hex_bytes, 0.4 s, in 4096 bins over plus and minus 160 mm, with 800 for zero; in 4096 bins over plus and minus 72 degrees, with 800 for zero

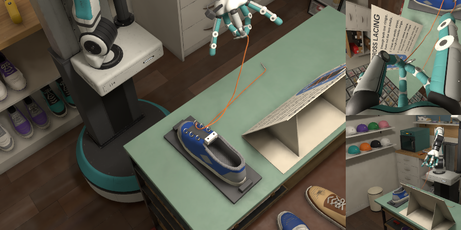R 147 779 829, 39 81 -44, 4 46 89, 2, tips 0 -8 134, 102 -33 138, 7 8 134, -6 6 134, -102 -33 138. Base. Camera 1114, -7 81 58, 100 8 0

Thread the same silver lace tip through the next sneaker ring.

8698848E7800800800FFF8008008007E9801808800800800800800800800800800800800800
